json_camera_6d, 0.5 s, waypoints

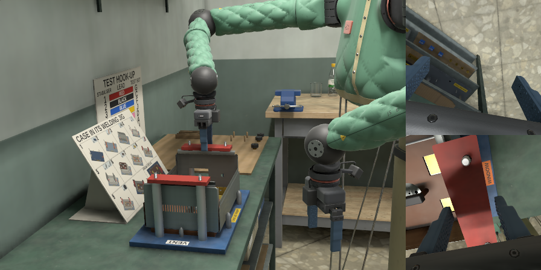R 13 31 1504, 4 97 24, 24 -25 94, 56. L 271 222 1047, 4 97 24, 18 23 -96, 110. Base. Camera 583, -4 -97 -24
{"right": {"position": [0.013, 0.031, 1.504], "rotation": [-0.969, -0.019, 0.248, 0.244, -0.248, 0.938], "gripper": 0.056}, "left": {"position": [0.271, 0.222, 1.047], "rotation": [0.983, -0.083, 0.161, 0.176, 0.233, -0.956], "gripper": 0.110}, "base": [0.000, 0.000, 0.000]}

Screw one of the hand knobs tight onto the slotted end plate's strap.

{"right": {"position": [0.030, -0.016, 1.545], "rotation": [-0.958, -0.032, 0.284, 0.283, -0.246, 0.927], "gripper": 0.056}, "left": {"position": [0.271, 0.222, 1.047], "rotation": [0.984, -0.083, 0.161, 0.176, 0.232, -0.957], "gripper": 0.110}, "base": [0.000, 0.000, 0.000]}
